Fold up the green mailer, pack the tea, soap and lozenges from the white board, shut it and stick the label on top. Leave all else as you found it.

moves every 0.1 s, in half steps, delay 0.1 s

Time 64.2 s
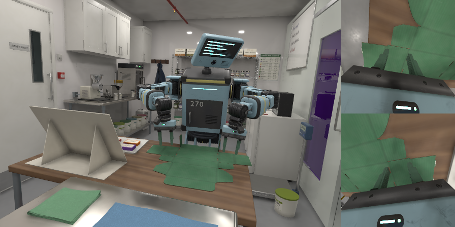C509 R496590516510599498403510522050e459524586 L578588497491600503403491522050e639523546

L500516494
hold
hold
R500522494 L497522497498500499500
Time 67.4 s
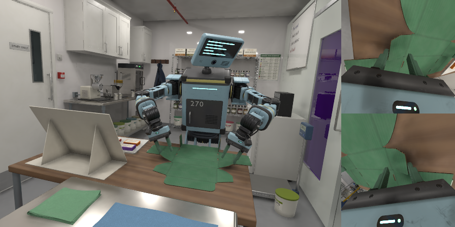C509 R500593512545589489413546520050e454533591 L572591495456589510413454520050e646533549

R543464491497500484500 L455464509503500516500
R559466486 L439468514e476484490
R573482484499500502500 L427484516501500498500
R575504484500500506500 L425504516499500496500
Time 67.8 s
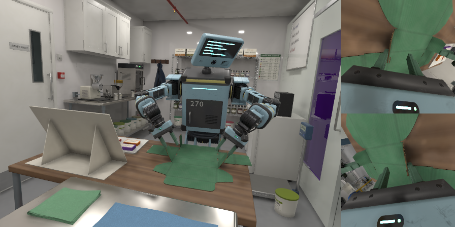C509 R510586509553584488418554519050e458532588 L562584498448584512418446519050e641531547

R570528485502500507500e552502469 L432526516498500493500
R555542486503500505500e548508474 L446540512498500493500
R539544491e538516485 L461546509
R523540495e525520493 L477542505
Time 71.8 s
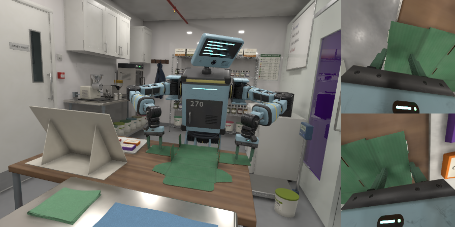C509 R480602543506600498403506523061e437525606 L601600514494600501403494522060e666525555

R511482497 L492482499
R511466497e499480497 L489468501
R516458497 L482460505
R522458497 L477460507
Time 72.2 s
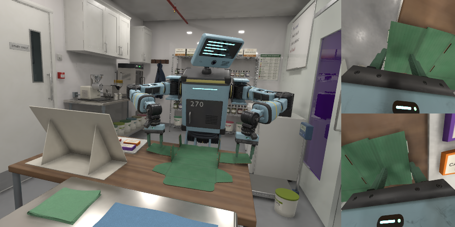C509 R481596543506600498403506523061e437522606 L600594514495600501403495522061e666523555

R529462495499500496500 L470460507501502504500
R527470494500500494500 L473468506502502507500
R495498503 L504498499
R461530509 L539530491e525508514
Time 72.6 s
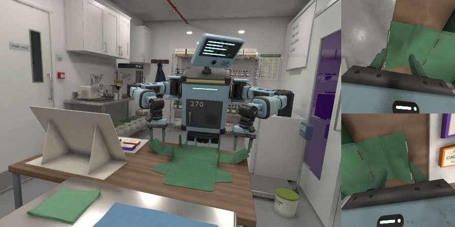C509 R483590543507600498403507523060e437520606 L598589515494600502403493523060e666521555

R460552508 L541550490
R477554505 L523554495
R495540503 L506540500
R503516497498500499500 L496516501499500502500
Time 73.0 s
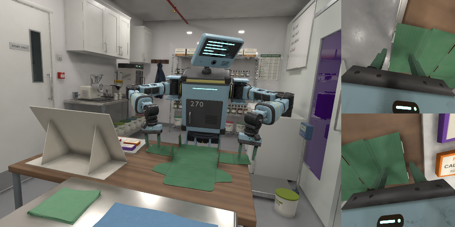C509 R478601544508600498403509523060e435525609 L604599514492600502403492523060e669525556

R514500496497500497500 L485500501501500504500
R522492497498500493500 L479494506502500507500
R520478496497500484500 L482478505503500516500
R514464496495500475500e484490522 L487464502505498525500
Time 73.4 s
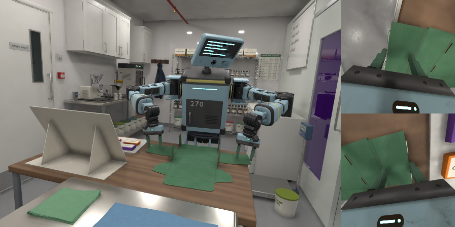C509 R481599543514599496404515523061e435525610 L601597514486599503404486522060e669525557

R518458497493498468500 L482458505507500530500
R523460495493498470500 L475462507507500530500
R530470493496500486500 L470472509503500516500
R534480492501500504500 L466482508499502497500
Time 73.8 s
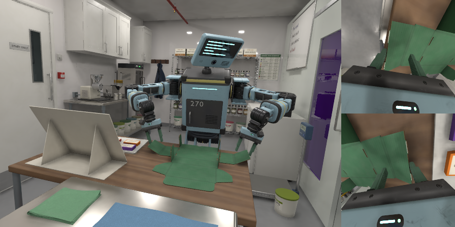C509 R484591542530595492407531521060e432524613 L597589515470595507407469521060e673525559

R529488495505500516500 L471488505495502482500
R520496496505500523500 L479496506495500475500e460478474
R511498497503500516500 L486498504497500484500
hold
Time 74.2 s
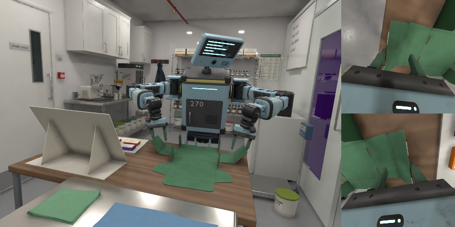C509 R488589542517598496404518522060e436521607 L593587516483599504404483522060e667521555

hold
R504500499500500500460 L497500501500500500460
R504500499500500500460 L497500501500500500460
R503500499500500500460 L497502501502500501460
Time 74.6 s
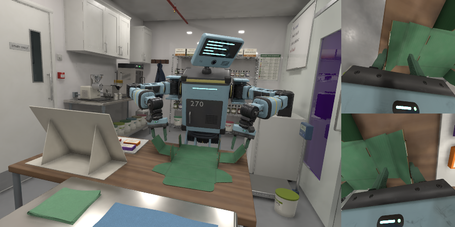C509 R488589542517599496404517522042e436521607 L593587516484599503404483522040e666521555

R502502501500500500460 L499502502502500501460
R503502499500500500473
hold
R497502501500500500500 L503504499
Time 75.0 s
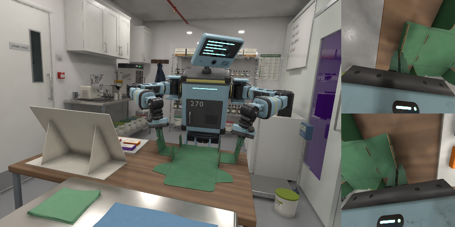C509 R490589541518598495404518522002e437521606 L592587516482598504404482522002e666521555

R493502502
R496498501501500504500 L504498499499500496500
R503472499503500511500 L496472501497500489500
R516446497504500520500 L484444503496500480500
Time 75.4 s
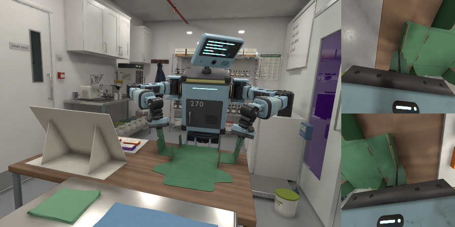C509 R490587541516599496404517522002e437520606 L591585517485599504404484522002e665520554

R534432492505500523500e536452455 L467432506495500477500
R550436489506500521500e550452445 L448436511496500480500
R563444487505500518500 L435444513495500482500
R570454485505500518500 L428454515495500482500e413462476
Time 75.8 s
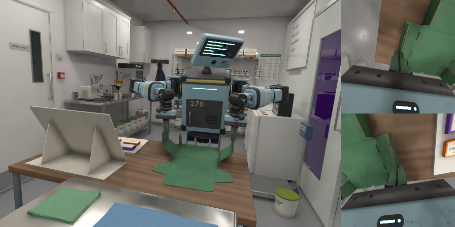C509 R499573539499600500403499523002e447511595 L582571519502600500403502522002e652511549

R572468485505500518500 L427470516495500482500e407466481
R568482486505500518500 L432482514495500482500e412478486
R543494491 L459492510
R511498497 L491498503
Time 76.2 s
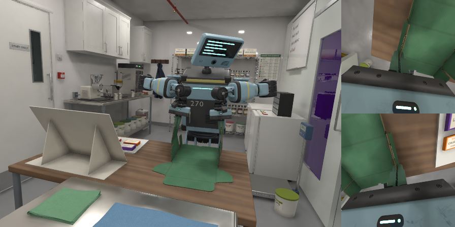C509 R512568536486599503404485523002e461506584 L569567522515599497404515522002e635506546

R475506507497500489500 L525504493503500511500
R448512512496500480500 L552512488504500520500
R437520513494500473500 L563520487506500527500
R439526514495500471500 L561526488507498530500
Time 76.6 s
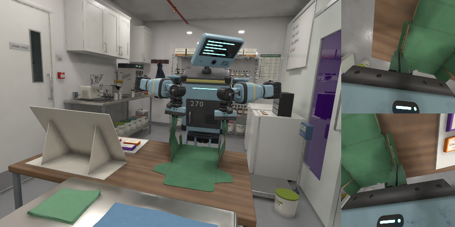C509 R503571538499600499403499522002e449510593 L578569519501600499403502523002e649510548

R446528512495500471500 L556530489507498530500
R455526510496500473500 L545526490505500525500
R473514506497502484500 L527514494502500513500
hold
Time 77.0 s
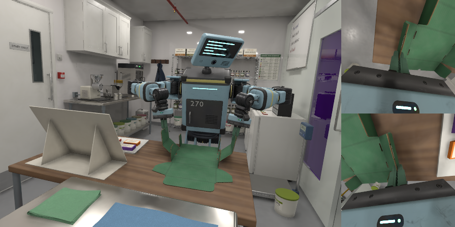C509 R494576541518598495404518522002e438516604 L588574517483599504404483522002e664516553

R498500499 L503500499
R498502499501500503500
hold
R500500500
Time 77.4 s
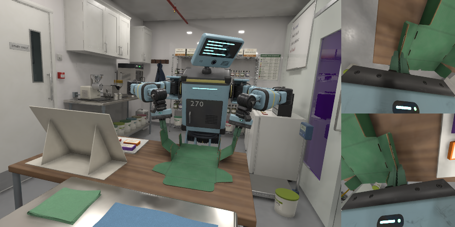C509 R494576540517598495404518522002e438516605 L588574517483599504404483522002e664516554

R500500500500500500524 L500500500500500500524
hold
L500500500
hold
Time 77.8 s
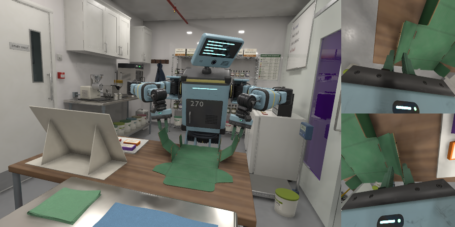C509 R493576540517598495404518522026e438516605 L588574517483599504404483522026e664516554

R500496500499496502500e501490498 L500498500498502499500
R500484500497486501500 L500488500498512499500e495488496
R502474501496474501500 L500480500499524497500
R502468501494468500500 L500472500497530497500
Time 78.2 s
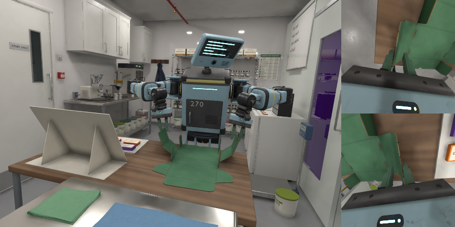C509 R494573540517598495402518512026e438514604 L588572517485599504406484531026e664514553

R504470501493466502540 L499474502496532499500
R509476499493464502540 L499476504498532499500
R518484497494464500540 L498482508499532497540
R527494496494466500540 L496486513497532497540
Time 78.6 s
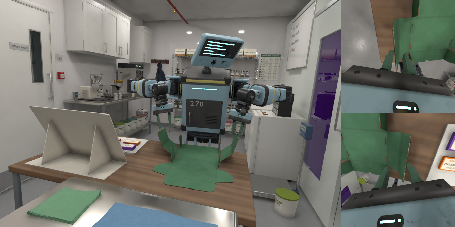C509 R496567540518598495403517484061e438513604 L588566518487599506417486553027e662513553

R531500495493466502535e516496482 L494492519497532497540
R533504494493466502500e517496480 L491498520496534499540
R536504493493464502500 L490504524496534499540
R535506495494464500500 L491506527499532497530
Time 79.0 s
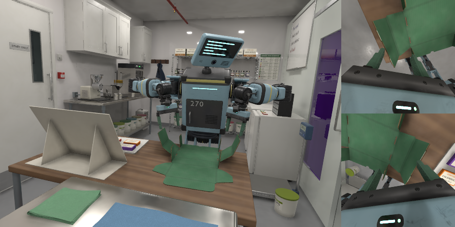C509 R503568539518598495410514458096e442513599 L586566523490599505433489573085e662512552

R533502494494466500500 L489502526497532497500e496492499
R533504496493466502500 L489504526496532499500
R535504495491466501500 L489504526498532499500
R537504495492464499500 L491504527499532497500
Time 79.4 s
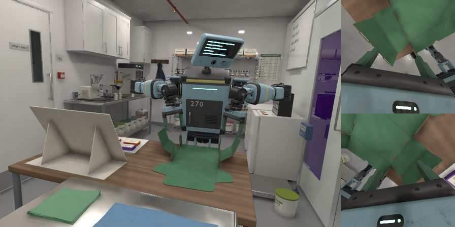C509 R511569538519598494424511435096e446514595 L584567529493600505452492588100e661512552

R535504495494464500500 L491504527497532497500
R533504494493466502500 L489504526496532499500
R533506494493466502500e523498482 L489504526496532499500
R535506495493466502500 L489502526497532497500
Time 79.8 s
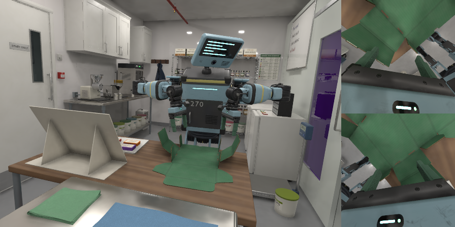C509 R518570536519598495445506417096e450515591 L582568534496600504475495597100e659512551

R533506494493466502500 L489504526499532497500
R531510495494466500500 L489506526499532497500
R532510493494466500500 L489504526496534499500
R535514490494472500500 L492504525496532499500
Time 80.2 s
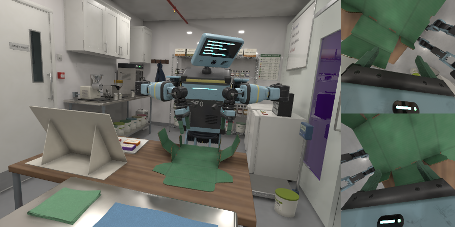C509 R525572535520598495468502405096e455516588 L580568540499600502500498600100e657512551

R544526487496480501500 L493506523498530499500
R555546478497490501500 L491508520499528497500e491496495
R564562472e561526467 L491518520499524497500
R562566472e562530470 L490538524
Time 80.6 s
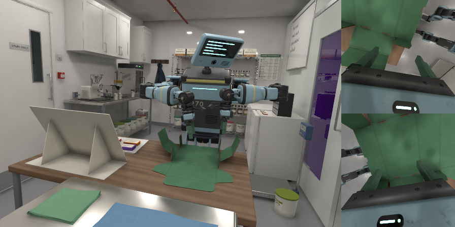C509 R537581531520598495478500403096e466521581 L578571545501600500521499598100e655512550

R548554476e551526479 L490546524
R526534490 L495534515500500500500
hold
L497500501
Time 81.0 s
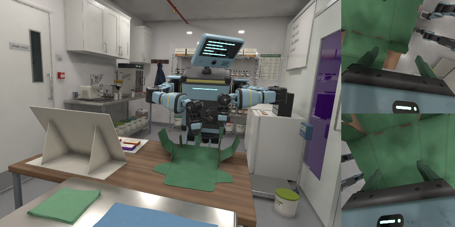C509 R544588528520598495477499403096e473525578 L577577548501600500522500597100e653515549

hold
R501510498 L500510500
R502538494 L503540499
R504560493 L503568497
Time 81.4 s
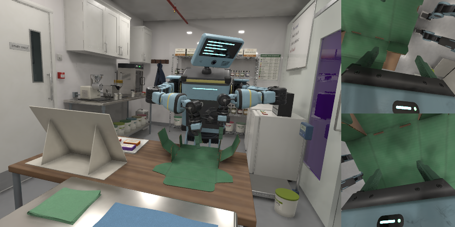C509 R544592527520598495477499403096e474527578 L577581548501600500522500597100e653518549

R504558493 L501578496
R502546494 L501568498
R501540498 L500538500
R500534500 L499508497
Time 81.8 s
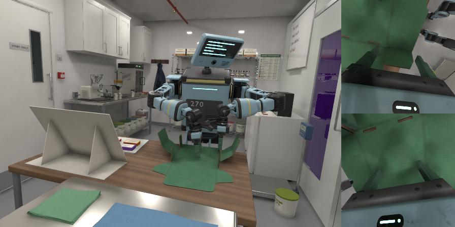C509 R544601526520598495477500403097e476532578 L577594548501600500522500597100e652525549

R500534500 L498494487
L497490478
L495482475500502500500e495482496
L495474475
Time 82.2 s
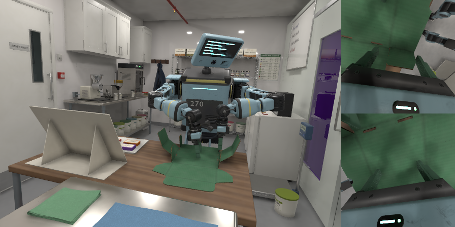C509 R544601526520598495477500403097e476532578 L576592545501600500523500597100e651523549

L493472475
L492472468
L487472456
L484472444
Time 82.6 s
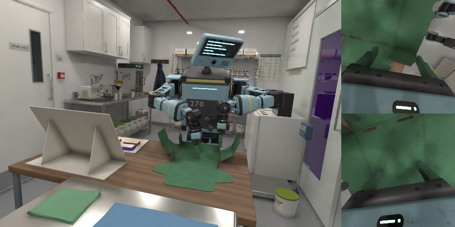C509 R544601526520598495477500403097e477533578 L574586541501600502524498597102e650520548

L483480436496498501500
L484488434
L484500434
L485510436
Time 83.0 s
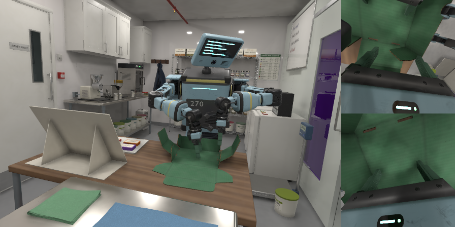C509 R544601526520598495477500403097e477533578 L571581530501600503523497597101e644518547

L489518442
R500526500 L492524453
R499500502 L497522472e494502498
R499470502500500500460e490476499
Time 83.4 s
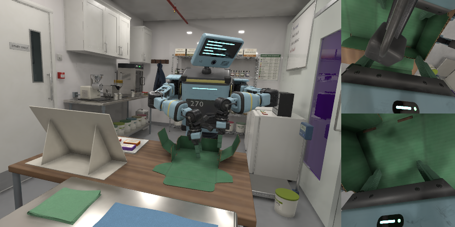C509 R544601526520598495477500403097e476532578 L569582521501600503523497597100e640519546

R500434500498500499460e488458498
R502410501498500499460e488450498
R504412514500500500465e485452499
R505422529
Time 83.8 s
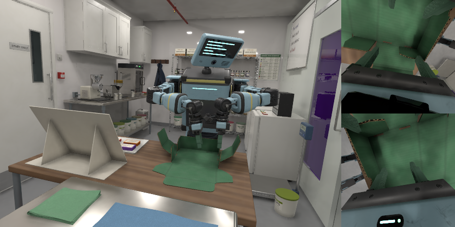C509 R545584528520598494477499403048e473523578 L569582521501600502523498597100e640518546

R513446557
R519476578501500503500
R518504575
R513530557e492506504
